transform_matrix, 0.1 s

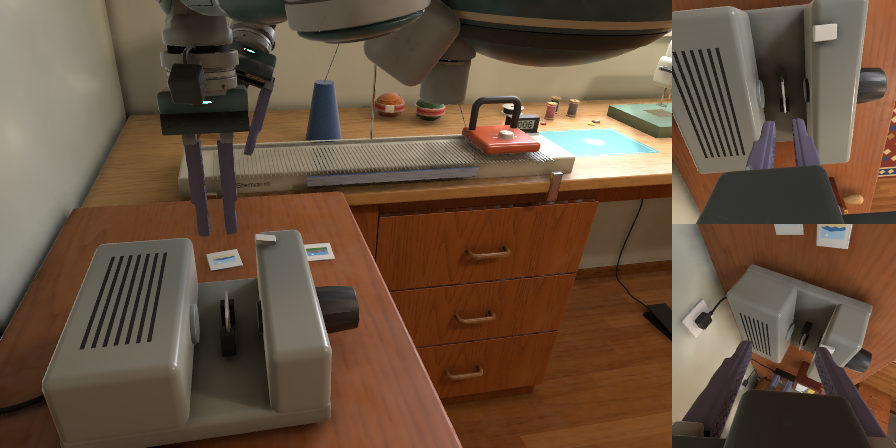R 343 -159 1029, 31 64 -71, -93 4 -37, 62. L 352 42 1007, -1 12 -99, -100 0 1, 16. Camera 325 519 1267, -18 -85 -49, -98 19 2
right matrix: 0.205 -0.930 0.306 0.343 -0.768 0.041 0.639 -0.159 -0.606 -0.366 -0.706 1.029; gripper: 0.062
left matrix: 0.003 -1.000 -0.007 0.352 -0.993 -0.004 0.119 0.042 -0.119 0.007 -0.993 1.007; gripper: 0.016

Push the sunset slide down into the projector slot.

done
